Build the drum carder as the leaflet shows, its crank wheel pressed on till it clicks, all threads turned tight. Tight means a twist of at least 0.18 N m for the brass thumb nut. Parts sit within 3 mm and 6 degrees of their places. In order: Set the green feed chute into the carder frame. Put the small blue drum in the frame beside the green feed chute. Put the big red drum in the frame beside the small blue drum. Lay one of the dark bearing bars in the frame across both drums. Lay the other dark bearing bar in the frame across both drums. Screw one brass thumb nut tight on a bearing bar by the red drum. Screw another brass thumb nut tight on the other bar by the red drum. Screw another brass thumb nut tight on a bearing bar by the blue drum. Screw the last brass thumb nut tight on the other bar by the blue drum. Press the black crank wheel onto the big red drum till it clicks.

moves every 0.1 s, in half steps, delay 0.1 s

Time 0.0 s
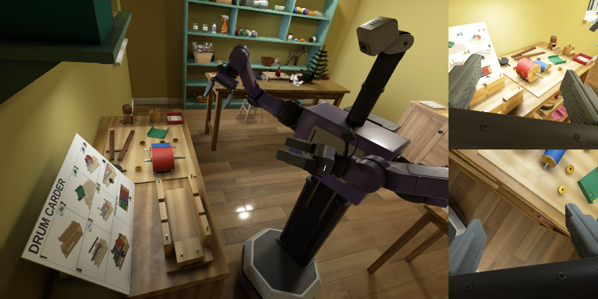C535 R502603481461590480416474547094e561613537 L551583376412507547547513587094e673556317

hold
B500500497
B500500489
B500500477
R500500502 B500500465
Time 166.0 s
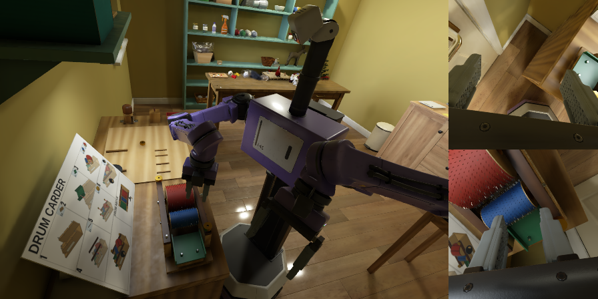C535 R494633368494600496600506493039e470613442 L536604308463587467433500574094e639572320

R447504563490458518500
R449502563490460518500
R449504561488458518500
R449502561488458520500
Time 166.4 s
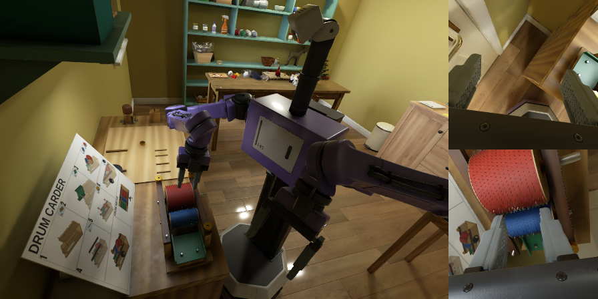C535 R485633380485598486597518518039e464613458 L536604308463587467433500574094e639571320

R449502563492458520500
R449502565494458518500
R449504567498458518500
R447504569502458518500
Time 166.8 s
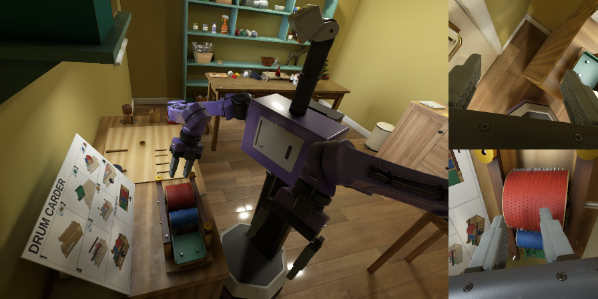C535 R476634391478595476586530541039e462615477 L536604308463587467433500574094e639571320

R447504571508458518500
R447502571512460518500e517468594
R447504571516460518500e521458590
R449504571518460516500e525452584
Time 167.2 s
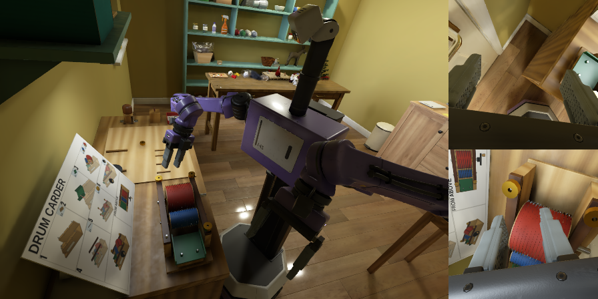C535 R466635403475593473569537563039e465613495 L536604308463587467433500574094e639571320

R449504571520462516500
R449504571520462516500
R449504571520462516500
R447504571520460516500
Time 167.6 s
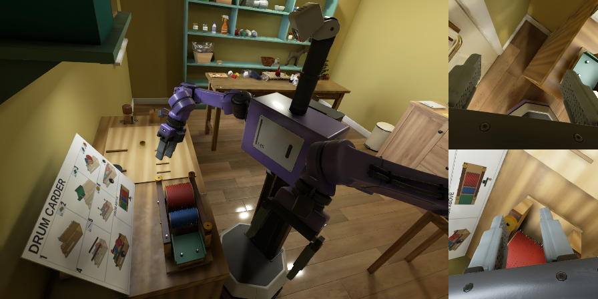C535 R457635416472593477547534581039e470606510 L536604308463587467433500574094e639571320

R447504573520460514500
R447504573520458512500
R449504573520458506500e541484552
R451504573518458502500
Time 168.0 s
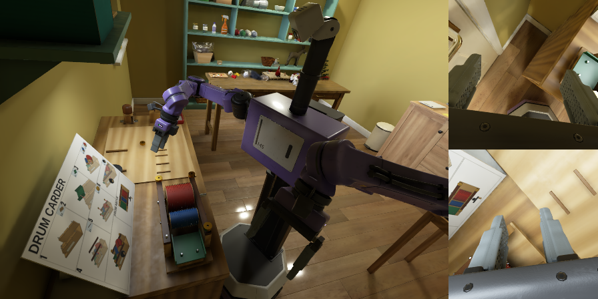C535 R448636429469593481523526594039e477601521 L536604308463587467433500574094e639571320

R453504571518458498500
R453504571518458494500
R455504568518458490500
R455506568516458488500
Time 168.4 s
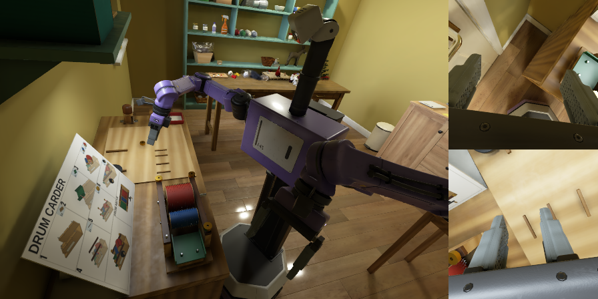C535 R440637442474595484497515599039e483598528 L536604308463587467433500574094e639571320

R457506568516458486500
R457504568516458486500
R457504568518458486500
R457506568518458486500
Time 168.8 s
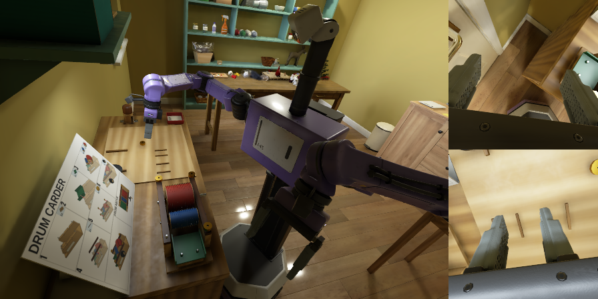C535 R432638454486598489473507596039e485597530 L536604308463587467433500574094e639571320

R457512568516456488500
R457522566516456488500
R457542564512454492500
R459562560510454494500
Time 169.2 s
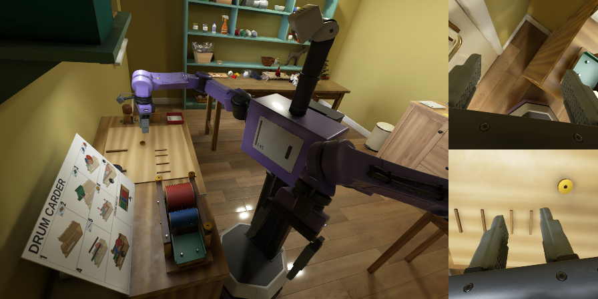C535 R424640467497600496449502586039e484598528 L536604308463587467433500574094e639571320

R461582556506456498500
R465588550502458500500
R472578540500466500500
R480556528500476502500
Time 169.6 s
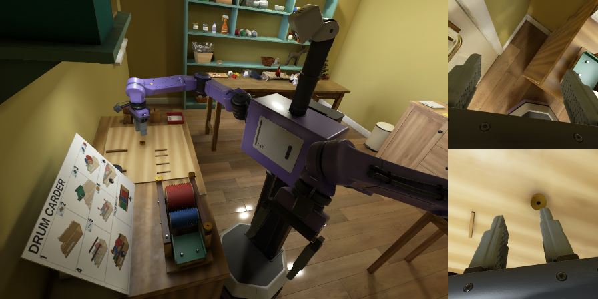C535 R417653477500600500428500569039e484599528 L536604308463587467433500574094e639571320

R490532514500486502500
hold
R500502502
hold
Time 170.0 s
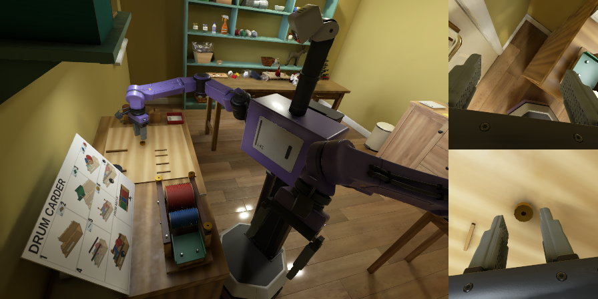C535 R415660481500600500420500560039e484599528 L536604308463587467433500574094e639571320

hold
R502512502
R506528506
R506544506
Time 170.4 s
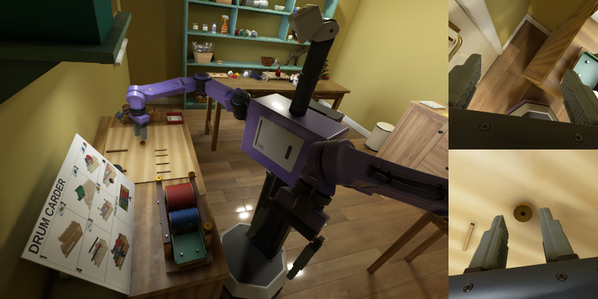C535 R415662481500600500420500560039e484599529 L536604308463587467433500574094e639571320

R504550504
R502546502
R502536500
R500520500
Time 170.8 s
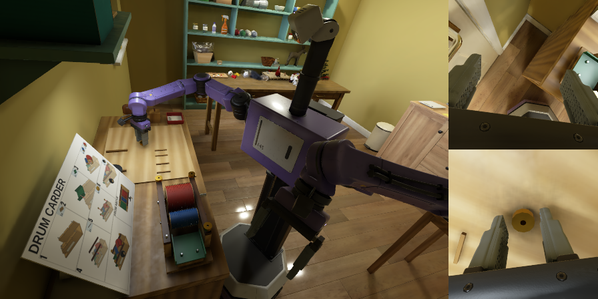C535 R416670482500600500420500560039e484600529 L536604308463587467433500574094e639571320

hold
hold
hold
R500500500500502498478
hold
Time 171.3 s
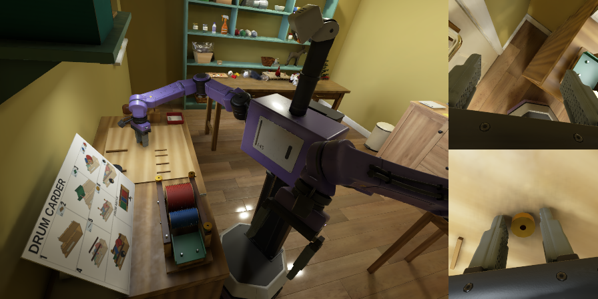C535 R416672482500600500420500560039e484600528 L536604308463587467433500574094e639571320

R500500500500500500500
hold
hold
hold
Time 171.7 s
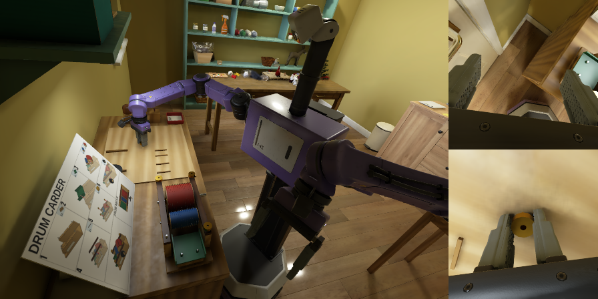C535 R416672482500600500420500560026e484600528 L536604308463587467433500574094e639571320

R502478496500498500500
R506452490500492500500
R512420474500480500500
R520402456500466500500
R527398442500458502500
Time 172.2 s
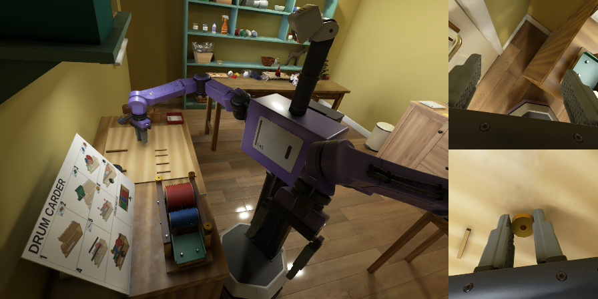C535 R416665480500600500417500556026e484599529 L536604308463587467433500574094e639571320

R529404434500456504500
R529424430500456510500
R529446428500456516500
R529468426500458520500
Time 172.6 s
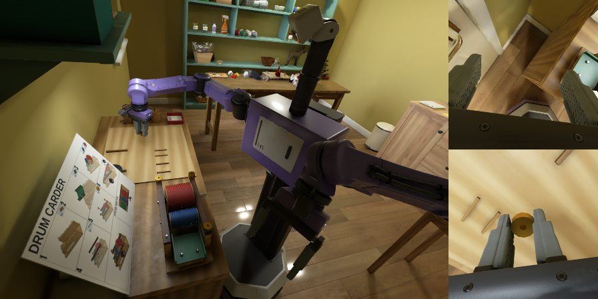C535 R421648469497600500406497533026e483599527 L536604308463587467433500574094e639571320

R529480424498458522500
R529486424496460524500
R529486422496460524500
R529486422496460524500
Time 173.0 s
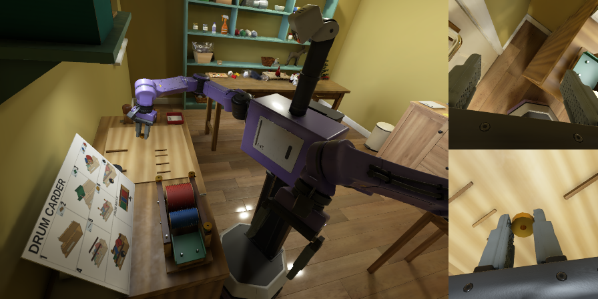C535 R426643455484599497402484508026e481600526 L536604308463587467433500574094e639571320

R529486422498460524500
R531486420498458522500e482512478
R533486418498458520500e478518472 Le500504498
R535486416500458518500
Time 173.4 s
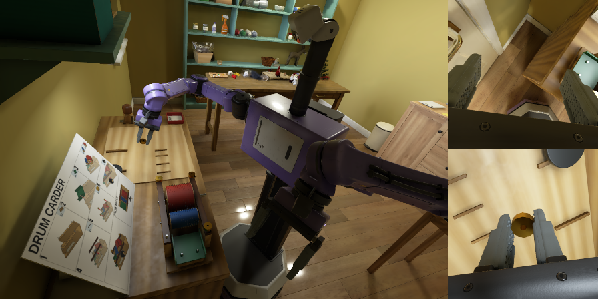C535 R431641441471595490406470483026e479601523 L536604308463587467433500574094e639571320

R537486414500456516500
R537486412502456516500
R539486410502454514500
R541486410504454510500
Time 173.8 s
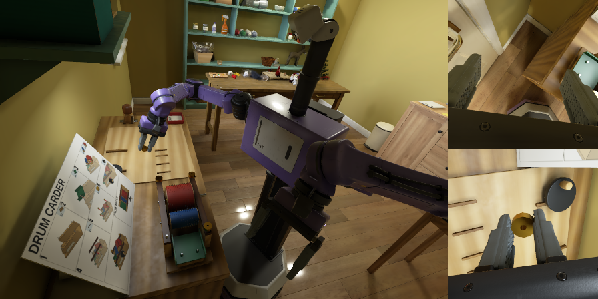C535 R437638426465592482418461459026e473604516 L536604308463587467433500574094e639572320

R541486410506454508500
R541484410506454506500e467514422
R543484410506454506500e471514422
R545486410508454504500e473510416
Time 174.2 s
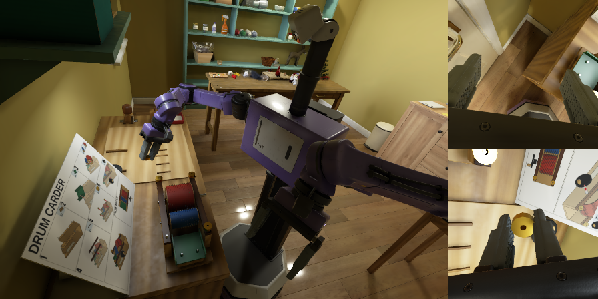C535 R444636410466591476435458437026e467607504 L536604308463587467433500574094e639572320

R543486412508454504500
R543488414512454502500
R543486416512456500500
R543488420516456496500
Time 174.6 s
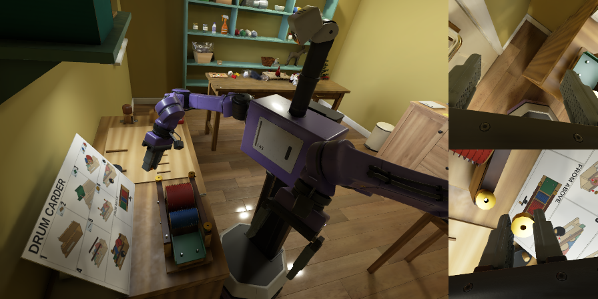C535 R451633393471592472456462419026e462607489 L536604308463587467433500574094e639572320

R541488422518458494500
R541488426520458492500
R539490428522460492500e507472404
R539490430522460492500e515474402
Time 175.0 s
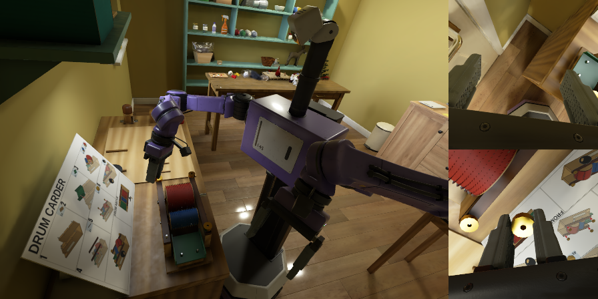C535 R458631379482595476479473406026e461603472 L536604308463587467433500574094e638572320

R539490432522460492500
R539490432522460492500
R539488432522460490500
R537492430522460492500
